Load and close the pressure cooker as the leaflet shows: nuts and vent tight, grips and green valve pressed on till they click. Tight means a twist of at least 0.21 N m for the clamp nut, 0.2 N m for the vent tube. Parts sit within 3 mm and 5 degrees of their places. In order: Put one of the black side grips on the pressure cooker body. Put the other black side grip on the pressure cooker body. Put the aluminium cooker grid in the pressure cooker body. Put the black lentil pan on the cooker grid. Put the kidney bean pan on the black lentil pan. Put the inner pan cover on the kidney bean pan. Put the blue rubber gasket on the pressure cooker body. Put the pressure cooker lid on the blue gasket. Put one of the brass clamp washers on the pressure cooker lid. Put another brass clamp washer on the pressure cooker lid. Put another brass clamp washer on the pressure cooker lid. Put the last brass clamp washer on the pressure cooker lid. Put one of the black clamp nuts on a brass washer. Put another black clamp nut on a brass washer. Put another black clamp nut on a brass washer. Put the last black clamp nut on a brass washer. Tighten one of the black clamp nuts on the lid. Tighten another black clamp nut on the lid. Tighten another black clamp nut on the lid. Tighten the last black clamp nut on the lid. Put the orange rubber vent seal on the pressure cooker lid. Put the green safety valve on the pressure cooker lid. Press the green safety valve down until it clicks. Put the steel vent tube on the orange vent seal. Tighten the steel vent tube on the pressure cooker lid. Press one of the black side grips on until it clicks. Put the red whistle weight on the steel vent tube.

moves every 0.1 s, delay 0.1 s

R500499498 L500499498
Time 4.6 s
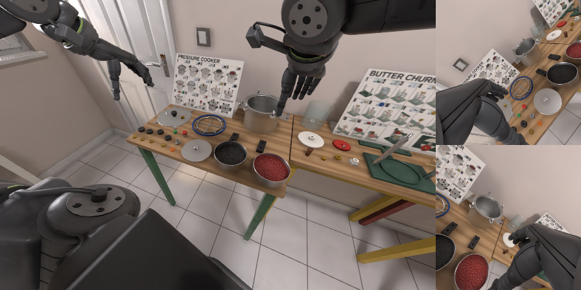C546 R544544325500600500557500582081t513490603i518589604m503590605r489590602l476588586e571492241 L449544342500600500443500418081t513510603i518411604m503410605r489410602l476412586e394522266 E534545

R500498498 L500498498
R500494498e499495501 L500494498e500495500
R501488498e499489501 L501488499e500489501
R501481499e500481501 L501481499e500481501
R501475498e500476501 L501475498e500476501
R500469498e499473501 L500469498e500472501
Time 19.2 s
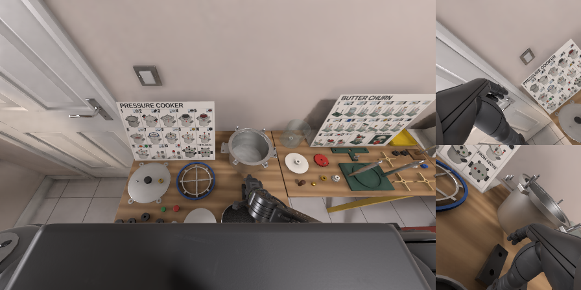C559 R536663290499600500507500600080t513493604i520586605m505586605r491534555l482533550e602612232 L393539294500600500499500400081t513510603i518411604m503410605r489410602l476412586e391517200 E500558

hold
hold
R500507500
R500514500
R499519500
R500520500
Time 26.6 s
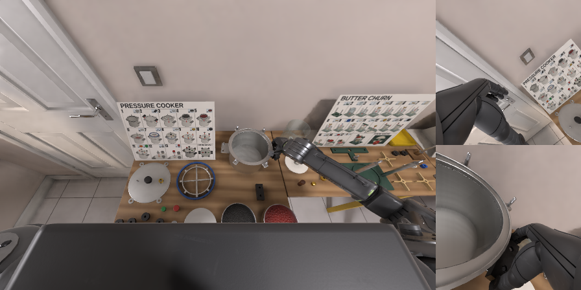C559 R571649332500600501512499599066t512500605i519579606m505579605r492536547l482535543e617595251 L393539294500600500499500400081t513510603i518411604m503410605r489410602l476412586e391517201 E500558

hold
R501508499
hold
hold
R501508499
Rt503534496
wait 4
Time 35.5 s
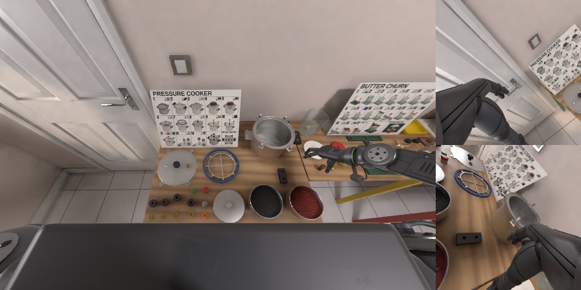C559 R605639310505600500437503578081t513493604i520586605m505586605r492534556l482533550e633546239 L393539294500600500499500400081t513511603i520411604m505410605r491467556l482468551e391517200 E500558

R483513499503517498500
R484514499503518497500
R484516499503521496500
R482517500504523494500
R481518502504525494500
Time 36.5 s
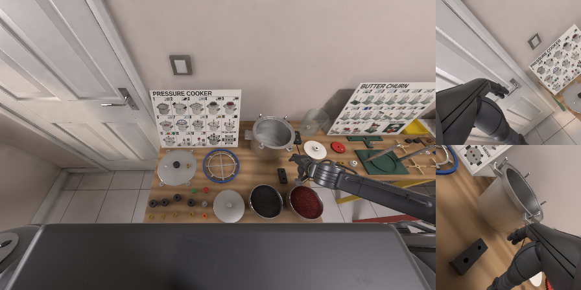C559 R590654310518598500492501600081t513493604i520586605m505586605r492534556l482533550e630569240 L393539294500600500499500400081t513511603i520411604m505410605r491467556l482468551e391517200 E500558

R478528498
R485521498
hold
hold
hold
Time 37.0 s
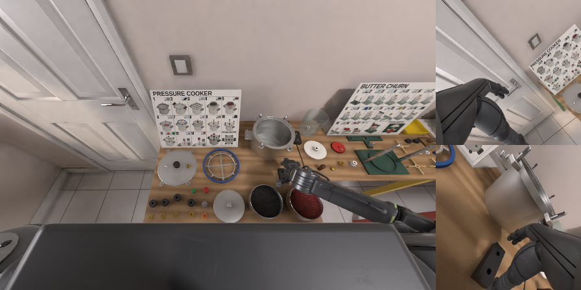C559 R583663310521598499504500600081t513493604i520586605m505586605r492534556l482533550e624587240 L393539294500600500499500400081t513511603i520411604m505410605r491467556l482468551e391517200 E500558

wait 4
R501500500
hold
hold
hold
R500506499
R500513499
R499519498
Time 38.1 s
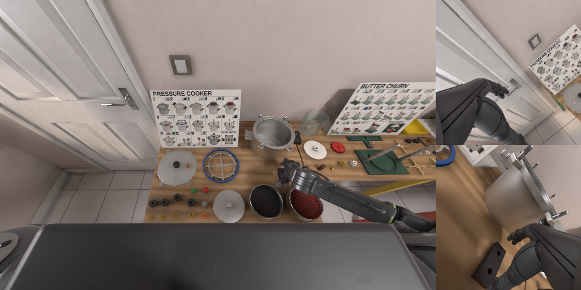C559 R583664310521598499504500600081t513493604i520586605m505586605r492534556l482533550e623587240 L393539294500600500499500400081t513511603i520411604m505410605r491467556l482468551e391517200 E500558

R500520499
R500517499
R500513499
hold
hold
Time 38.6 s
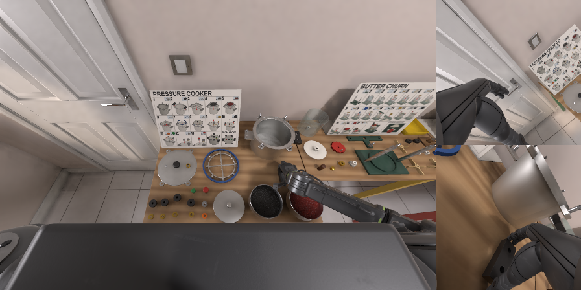C559 R583671309521598499504500600081t513493604i520586605m505586605r492534556l482533550e621592239 L393539294500600500499500400081t513511603i520411604m505410605r491467556l482468551e391517200 E500558

hold
Rt500504500i500498500m500497500
Rt500506500i500492500m500491500
Ri500490500m500495500
Rt500505500i500496500m500495500
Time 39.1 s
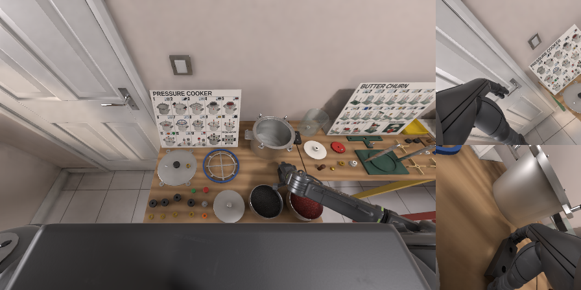C559 R583671309521598499504500600071t513497604i519580606m505581605r492534556l482533550e620592239 L393539294500600500499500400081t513511603i520411604m505410605r491467556l482468551e391517200 E500558

Rt500507501
Rt501521501i500493501m500491500r500500498l500500499
Rt501533499i499485501m500485499l500500498
Rt501535497i499482501m500482498r500500497l501500498
Rt501535496i499481500m500481498l501500498
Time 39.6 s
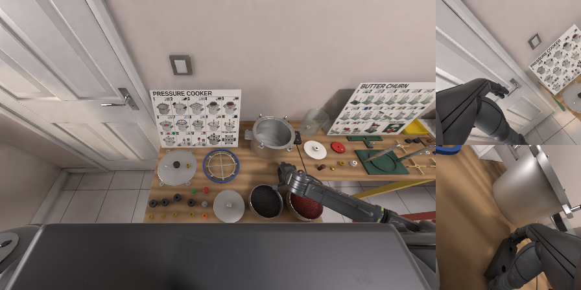C559 R583671309521598499504500600066t513501605i520579606m505579605r492534554l482533548e620592239 L393539294500600500499500400081t513511603i520411604m505410605r491467556l482468551e391517200 E500558

Rr500500498l501500498
Rr500500498l500500498
Rr500500498l500500498
hold
Rt502535496r500500498l500500498
hold
R500494499r500500498l500501499
R500484499
R497469499
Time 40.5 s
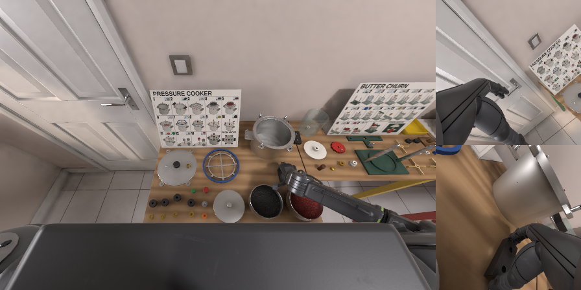C559 R583671309521598499504500600066t513500605i520579606m506579605r492534549l482533544e621592239 L393539294500600500499500400081t513511603i520411604m505410605r491467556l482468551e391517200 E500558

R494453498r499501499l500501499
R490442499500501500500
R487435500e513473510
R486436506500501500500
R485440514500501500500r500501499l500501500
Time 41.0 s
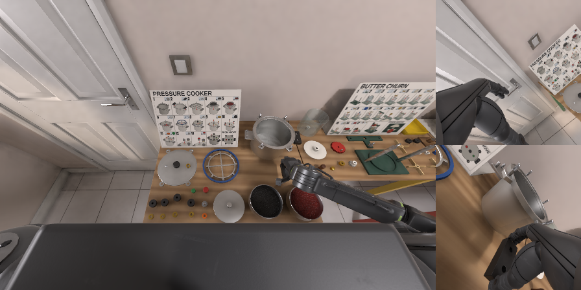C559 R580653309521598499504500600066t513500605i520579606m506579605r491535548l482534543e625584240 L393539294500600500499500400081t513511603i520411604m505410605r491467556l482468551e391517200 E500558

R485450520
R485461524500502500500
R484471524e493500532
R483477525e496481546
R482481526500501500500e498464556
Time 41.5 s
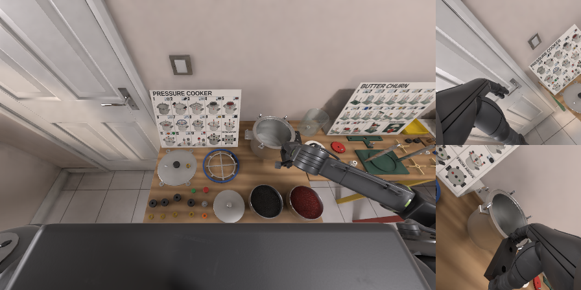C559 R574634317520598499506500600066t513500605i520579606m506579605r491535547l482535543e624583248 L393539294500600500499500400081t513511603i520411604m505410605r491467556l482468551e391517200 E500558

R482484527e495458558
R482486528500501500500e490460555
R478486532500502500500e483464555
R470487539e473468559
R462489546500502500500e461473563
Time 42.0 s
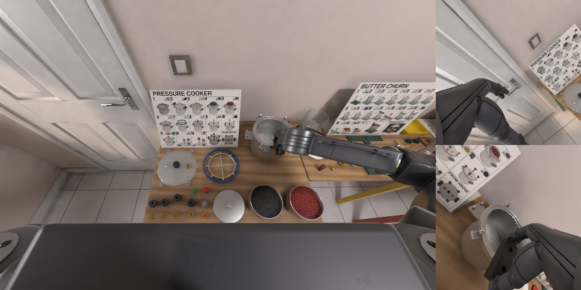C559 R566628328521598498508500600066t513500605i520579606m506579605r491535547l482535543e622570270 L393539294500600500499500400081t513511603i520411604m505410605r491467556l482468551e391517200 E500558

R456495550e454476562
R455503550500502500500t503535496m499482498r500501500e448478558
R456512547e443478553
R461520541501501500500e446485543
R469526533e453500531
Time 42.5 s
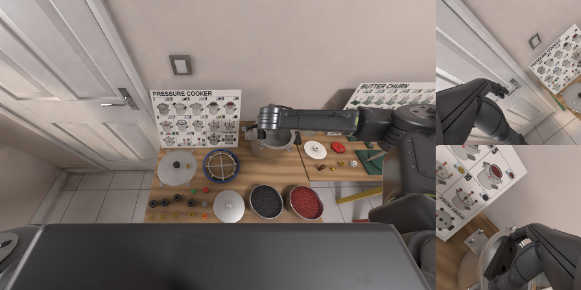C559 R550628347521598497511501599066t514500605i520579606m505579605r492536547l482535543e604560294 L393539294500600500499500400081t513511603i520411604m505410605r491467556l482468551e391517200 E500558

R479530524e465512519
R488531515e475517511
R495527507501500501500
R498517503
hold
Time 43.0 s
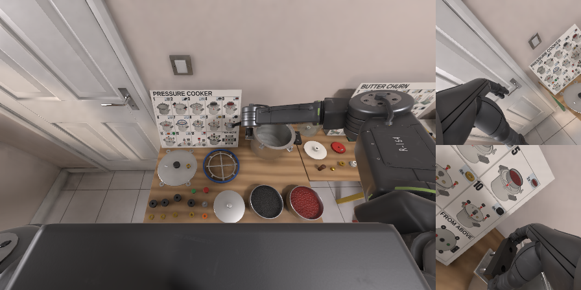C559 R542639357521598497511500599066t514500605i520579606m505579605r492536547l482535543e590562303 L393539294500600500499500400081t513511603i520411604m505410605r491467556l482468551e391517200 E500558

hold
Rt500534496
R501500498
hold
hold
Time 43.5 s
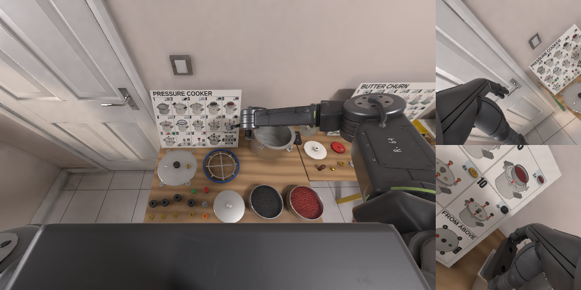C559 R541641357521598498511500599066t514500605i520579606m505579605r492536547l482535543e590563303 L393539294500600500499500400081t513511603i520411604m505410605r491467556l482468551e391517200 E500558

hold
R502500498
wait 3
R502503499500501500500
R502506499499502500500
R502508499
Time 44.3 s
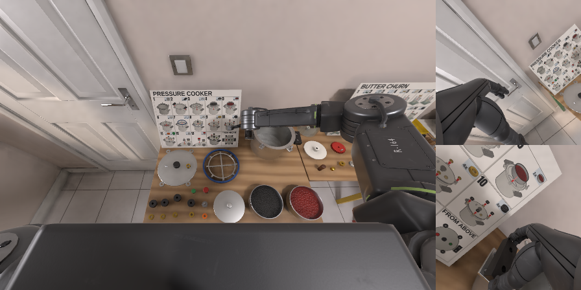C559 R542642357521598498511500599066t513500605i520579606m505579605r492536547l482535543e590564302 L393539294500600500499500400081t513511603i520411604m505410605r491467556l482468551e391517200 E500558

R501508499
R501507499
R501507499
hold
hold
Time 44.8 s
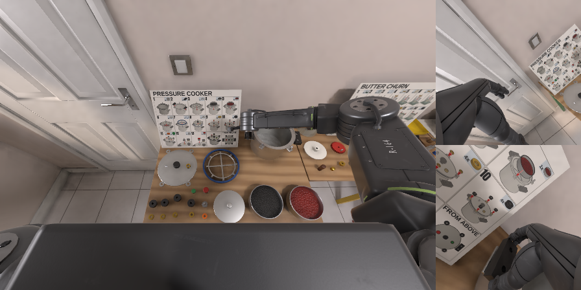C559 R542645357521598496513501599066t513500605i520579606m505579605r492536547l482535543e589566302 L393539294500600500499500400081t513511603i520411604m505410605r491467556l482468551e391517200 E500558

hold
hold
R501503499
R501506499
R501508499
R501508499
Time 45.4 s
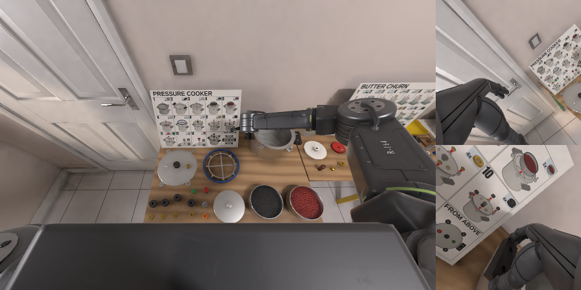C559 R542647357521598496513501599066t513500605i520579606m505579605r492536547l482535543e589567302 L393539294500600500499500400081t513511603i520411604m505410605r491467556l482468551e391517200 E500558

R501507499
R501506499
R502507498
R502507499
R502507499500500500500
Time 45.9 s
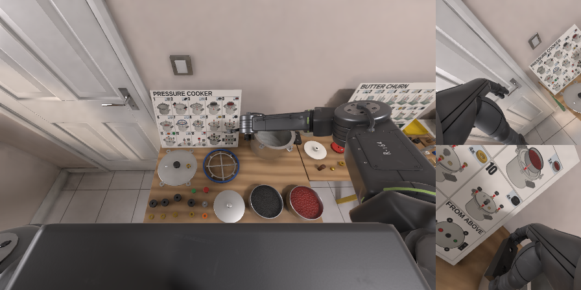C559 R542649358521598497513500599066t512500605i519579606m505579605r492536547l482535543e588568303 L393539294500600500499500400081t513511603i520411604m505410605r491467556l482468551e391517200 E500558

hold
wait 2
R502507498
R502508498
hold
hold
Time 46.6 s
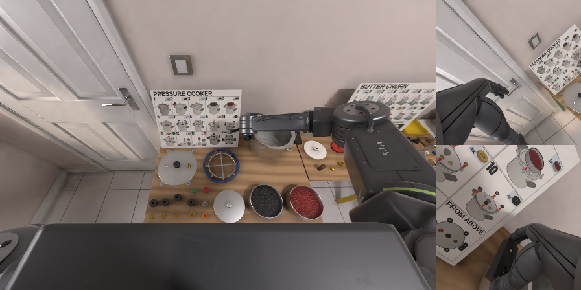C559 R542649358521598497513500599066t511500605i519578605m505579605r492536547l482535543e588569303 L393539294500600500499500400081t513511603i520411604m505410605r491467556l482468551e391517201 E500558

hold
R503503498t504535496i499482500
R503499498t503527499i499487501m500487499
R503498498t501509501i500495501m500495500
R502498498t499499500i500501500m499500500
R502498498t499499500m500501500
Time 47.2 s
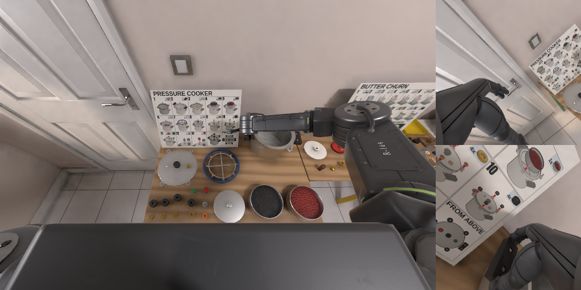C559 R542649357521598497513500599067t512500605i520579606m505579605r492536547l482535543e588568302 L393539294500600500499500400081t513511603i520411604m505410605r491467556l482468551e391517200 E500558

R502497498t499499500i500502500m500502500
R502492498t499498500i500502500m500502500e500493502
R501487499t500495500i499504500m500505500r500499501l500499501
R501483499i500504500r500500503l500500502
R500482499r500498505l500499503
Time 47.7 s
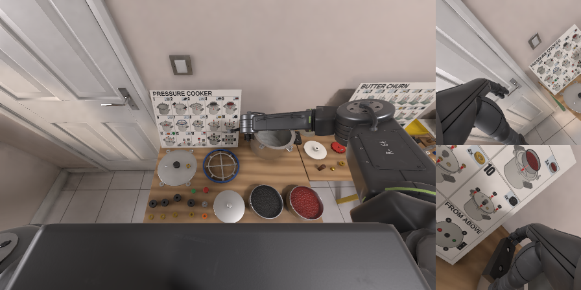C559 R542647357521598497513500599076t511495604i520583605m505583605r492536547l482535543e588567303 L393539294500600500499500400081t513511603i520411604m505410605r491467556l482468551e391517200 E500558

R501486499r500499503l501498505
Rt501500500r500498503
Rr500499503l500500502
Rl500500502
Rr500500502
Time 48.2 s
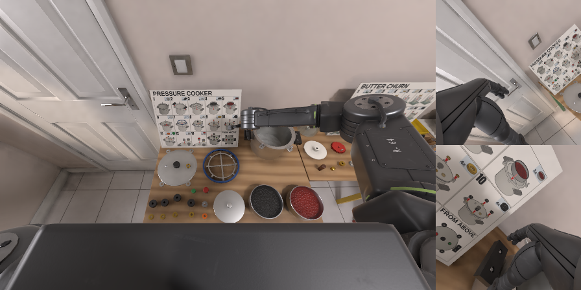C559 R542642357521598497513500599081t512493604i520586605m505586605r492534553l482533548e590564302 L393539294500600500499500400081t513511603i520411604m505410605r491467556l482468551e391517200 E500558

hold
hold
R500500499
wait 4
Ri499501500m500495500
Rt500499500i497502500m499474494
Rt500498500i494502499m499456476
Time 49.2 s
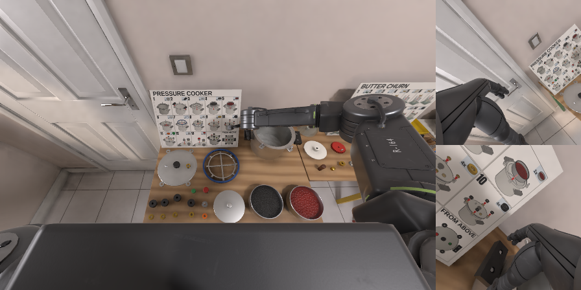C559 R542642357521598497513500599079t513493604i519586605m505582605r492534555l482533550e590564303 L393539294500600500499500400081t513511603i520411604m505410605r491467556l482468551e391517200 E500558

Rt500497499i494503498m500460462
Ri496502499
hold
Rm501498494
Rm500500495
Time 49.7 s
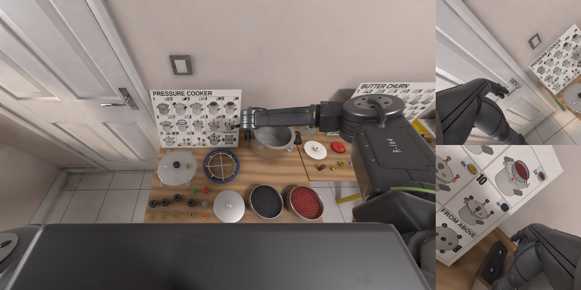C559 R542642357521598497513500599061t513490603i513589604m505537567r492534555l482533550e590564303 L393539294500600500499500400081t513511603i520411604m505410605r491467556l482468551e391517200 E500558

R499499498500499500500t500504501i500497501
R493498492499496501500t500507502i500496501m500500498
R485498485498491503500t500514503i500490503m500500498r500500499l500500499
R479502478497486505500t500504501i500498501m501500500r500500501l501500500
R475507474497481507500t500502500i500496501
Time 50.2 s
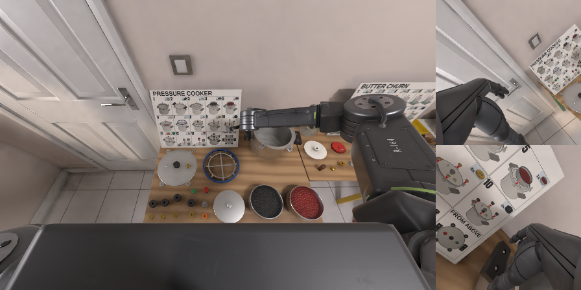C559 R539642355519598497508502600048t513499606i513582606m505537562r492534555l482533549e590564302 L393539294500600500499500400081t513511603i520411604m505410605r491467556l482468551e391517200 E500558

R476513473496478508500t500510501i500487502m500500499r500501499l500500499e506504496
R479516474496476508500t500500498i500499498m499500500r500501500l500500501e508504495
R481517475495476508500t500500495i500499490e508503495
R482517476495476509500t500499492i500500488m500500501r500500501l500500501e507505495
R482516476495476509500t500506488i500495487e505505496
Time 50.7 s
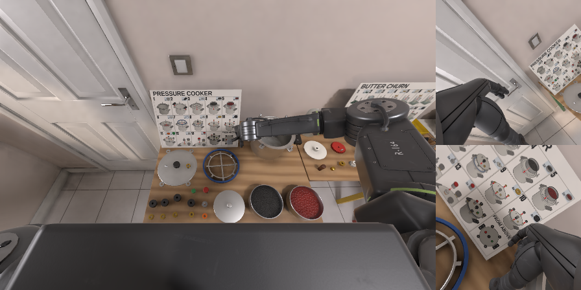C559 R529647345511599496477506597041t513502603i513574602m505537562r492534555l482533550e592565301 L393539294500600500499500400081t513511603i520411604m505410605r491467556l482468551e391517200 E500558

R482515476496476509500t500505492i500497493
R481514476496476509500t500504494i500497496
R480514476496476508500t500506496i500496498
R478515475495476508500t501509497
R476517474495476508500t501506499i501494500
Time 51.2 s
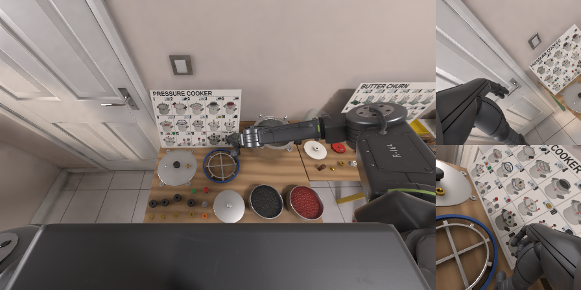C559 R521653336502600492446507584029t513511591i513567591m505537562r492534556l482533550e594567300 L393539294500600500499500400081t513511603i520411604m505410605r491467556l482468551e391517200 E500558

R475521473496478508500t500505500
R475525473496480507500t500502500i501495500
R479528477497487505500i500495500
R485528482t500501500i500496500
R492520489t500502500
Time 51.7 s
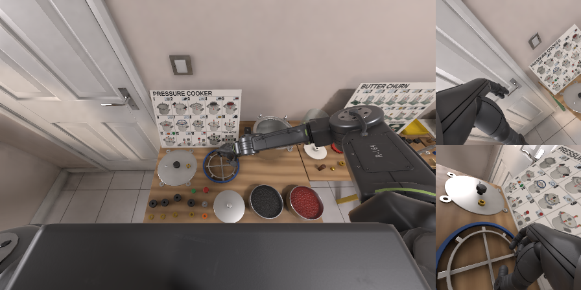C559 R511663326496599486425506566019t514517591i514560591m505537562r492534556l482533550e588571301 L393539294500600500499500400081t513511603i520411604m505410605r491467556l482468551e391517200 E500558

R497511494t500504500
Rt501503499i501496499r500500499l500500499
Rt500501500i500499500r500499500
Rt500503499i500496499
Rt500501500i499502500
R501503500l500500501
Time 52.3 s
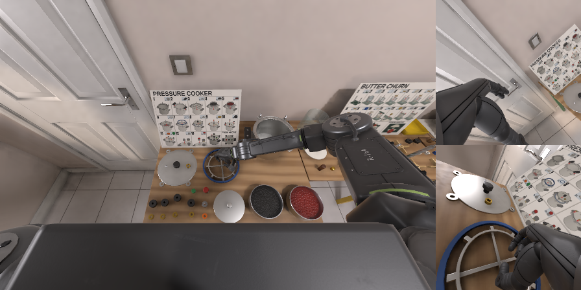C559 R509667324495599486424506565012t514522590i514556591m505537562r492533556l482533550e586576301 L393539294500600500499500400081t513511603i520411604m505410605r491467556l482468551e391517200 E500558

R502510500501499501500t500499501
R502516499t500499500r500501500
R502520499e494513497
R501519499e492512498
R501515499
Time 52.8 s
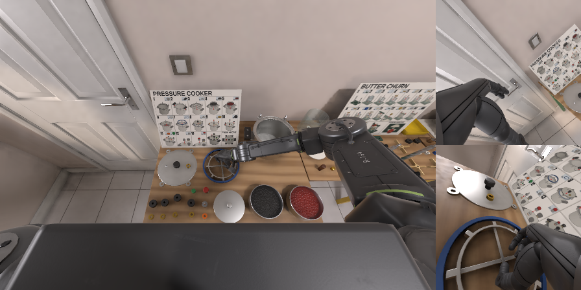C559 R509672324495599486424505564014t514521590i514558591m505537562r492534556l482533550e586579300 L393539294500600500499500400081t513511603i520411604m505410605r491467556l482468551e391517200 E500558

R501510499
hold
hold
hold
Rt501505500i501496500
hold
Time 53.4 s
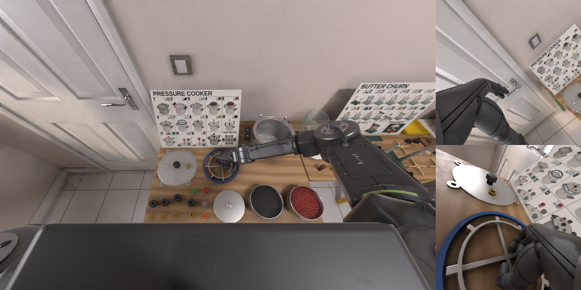C559 R509675324495599486424505564014t514521590i514558591m505537562r492534556l482533550e584582299 L393539294500600500499500400081t513511603i520411604m505410605r491467556l482468551e391517200 E500558

Ri500496500
Ri500496500
Ri500496500
Rt499496500i500496500
Ri500496500
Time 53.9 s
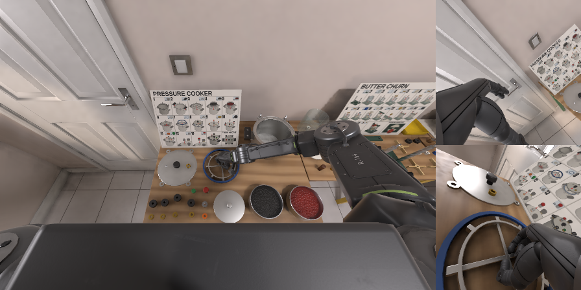C559 R510675324495599486424505564006t515526590i515552591m505537562r492534556l482533550e584582299 L393539294500600500499500400081t513511603i520411604m505410605r491467556l482468551e391517200 E500558

Ri501496500
Rt500503499i500498499l501500499
Rt501509498i501495497m500500498r500500498l501500498
Rt501511496i501493495m500500497
Rt501505498i501496497r500500497l500500498
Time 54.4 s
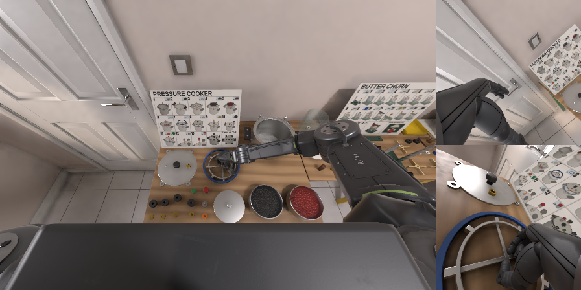C559 R510675324495599486424505564006t514525590i515549591m505537562r492534555l482533550e584582299 L393539294500600500499500400081t513511603i520411604m505410605r491467556l482468551e391517200 E500558

Rt501503499i501497498m500500497l500500498
Rr500500498
Rt500503499m500500497r500500498l501500498
Rr500500498
hold
Rm500500498r500500498l500500498
R501499499
R501496499
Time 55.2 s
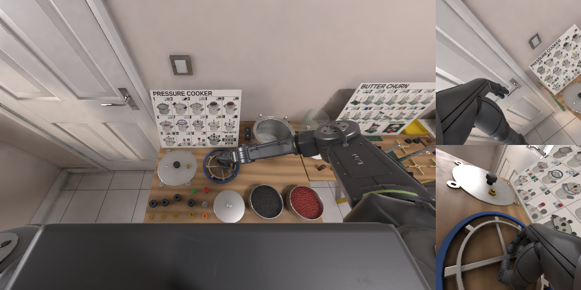C559 R509675324495599486424505565005t515526590i516549591m505537555r492534550l483533545e584582299 L393539294500600500499500400081t513511603i520411604m505410605r491467556l482468551e391517200 E500558

R501491499m500501498r499501498l500501499
R502485500
R503478501
R507467504500501500500
R511456507500502499500t500504498i500495497r500501499l500501499
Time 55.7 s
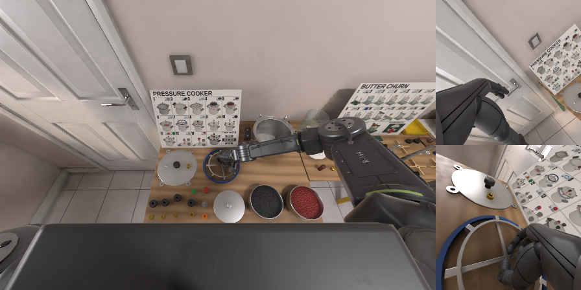C559 R510671324495599486424505565005t514526590i516549591m505538553r491535548l482534544e585579300 L393539294500600500499500400081t513511603i520411604m505410605r491467556l482468551e391517200 E500558

R517449512499502499500t501505498i501494497
R521446515498503498500t500507497i501493496r500501499e512443509
R526447519498504498500t501508496i502492495e513443505
R530449521498504498500t501509495i502491495r500501500e516449499
R534452523498505498500t501510495e522458492
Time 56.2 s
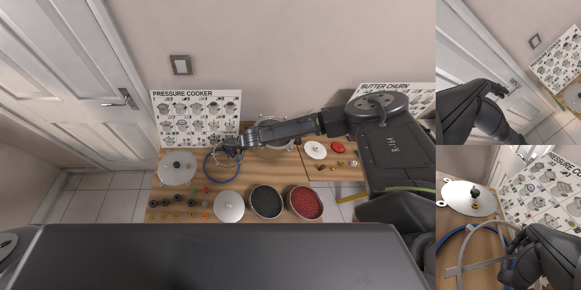C559 R517651330496599486427507568005t514526590i516549591m505538553r491536547l482535543e591562302 L393539294500600500499500400081t513511603i520411604m505410605r491467556l482468551e391517200 E500558

R538456524497505498500e526469487
R542461524497505498500i501490494e532484480
R547465523497505498500e532492478
R551470522497505498500
R554476521497505498500
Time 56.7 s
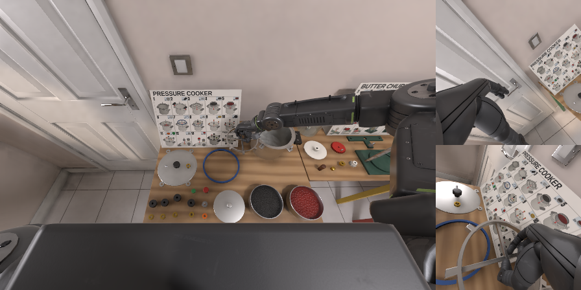C559 R533635340498598483432511572005t514526590i515549591m505538553r492536547l482535543e602551296 L393539294500600500499500400081t513511603i520411604m505410605r491467556l482468551e391517200 E500558

R556482520497505498500
R558486519498505498500
R559491519498504498500
R559496519498504498500
R555504518e509507490
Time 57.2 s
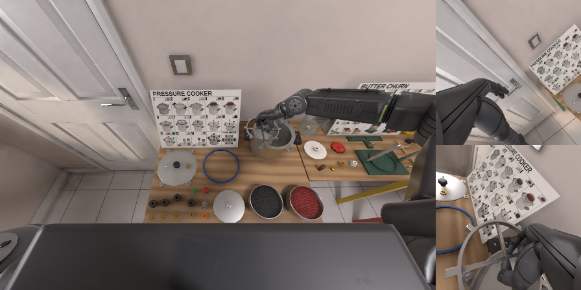C559 R555629348499598479437515576005t514526590i515549591m505538553r492536547l482535543e612550287 L393539294500600500499500400081t513511603i520411604m505410605r491467556l482468551e391517200 E500558

R549510516499502498500
R538516511
R526519507500501499500
R514515504
hold
